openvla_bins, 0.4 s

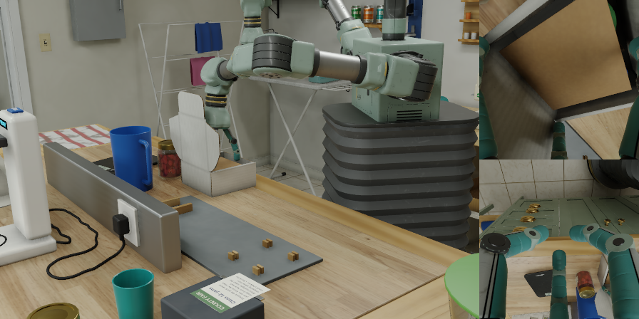R 49 -309 1904, 3 96 27, 6 27 -96, 28, tips 0 -22 146, 19 11 146, -19 11 146. L -79 -3 1554, -8 98 19, 81 -4 58, 142, tips 0 87 144, 75 -43 144, -75 -43 144. Base. Camera 508, -3 -96 -28

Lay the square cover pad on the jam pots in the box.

129 147 163 118 101 149 32 128 133 128 124 126 128 132 126 128 140 98 115 133 114 127 255 128 119 131 120 132 130 134 132 130 128 128 128
